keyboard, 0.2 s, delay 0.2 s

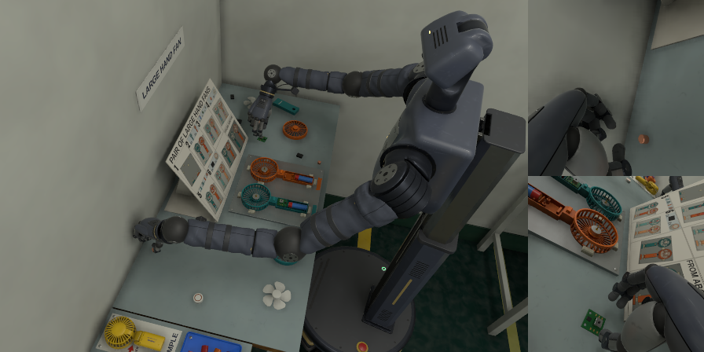R 55 1121 1181, -2 100 -5, -42 -5 -90, 37, tips 15 21 124, 24 74 125, 6 71 125, -10 40 66, -22 39 60. L -290 1121 653, -30 94 -16, 58 5 -81, 11, tips 18 -28 106, 18 -65 108, 6 -43 74, -10 -40 66, -21 -39 60. Base. Camera 1169, 4 76 64, 100 -6 0

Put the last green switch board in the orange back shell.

R> z33 thumb 0 -8 -2 index -4 7 -3 middle 1 -2 -15
